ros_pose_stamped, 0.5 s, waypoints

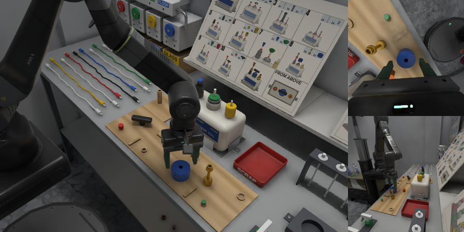R 389 -389 847, 0 0 -100, -82 57 0, 72. Base. Camera -50 -762 1510, 56 52 -65, 69 -73 1
pose: {position: {x: 0.3886, y: -0.3885, z: 0.8472}, orientation: {x: -0.463, y: 0.887, z: 0.001, w: 0.000}}
gripper: {position: 0.0721}
base: {forward: 0.0000, left: 0.0000, turn_left: 0.000}

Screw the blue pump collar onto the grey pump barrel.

pose: {position: {x: 0.3890, y: -0.3876, z: 0.8181}, orientation: {x: -0.462, y: 0.887, z: 0.001, w: 0.000}}
